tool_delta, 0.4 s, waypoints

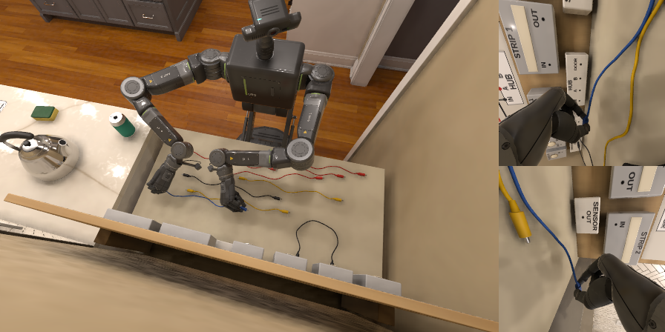R -444 954 334, -77 64 -3, -5 -11 -99, 2, tips 14 34 124, 16 58 126, 6 44 68, -10 41 61, -22 40 55. L -73 954 244, 65 64 -40, 43 12 90, 2, tips 14 -33 125, 16 -57 126, 6 -44 69, -10 -41 62, -22 -40 55. Base. Camera 1013, -4 91 41, 100 4 0

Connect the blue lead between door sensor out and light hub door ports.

R486497481490503493498t501505499i500495499m500500500r500500500l500500500 L483503482511503506498t502493498i501507498m500500500r500500500l500500500 B500500500
